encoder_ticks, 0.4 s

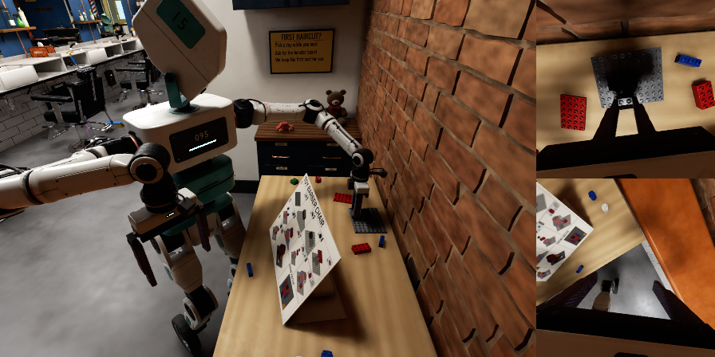R joints 116 55 -99 108 -72 97 -127, 420 -260 318, 0 0 -100, 0 -100 0, 128. L joints 71 70 -93 80 87 -68 54, 446 493 38, 0 0 -100, 69 -73 0, 30. Torso joints 348. Base. Camera 907 -415 819, -63 57 -53, 69 72 -5
3363,2678,925,3277,1224,3155,600,128,2856,2839,985,2953,3037,1275,2667,30,348,0,0,2048

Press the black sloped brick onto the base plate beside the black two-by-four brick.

3363,2677,924,3276,1225,3155,601,128,2841,2832,983,2943,3036,1291,2665,0,348,0,0,2048
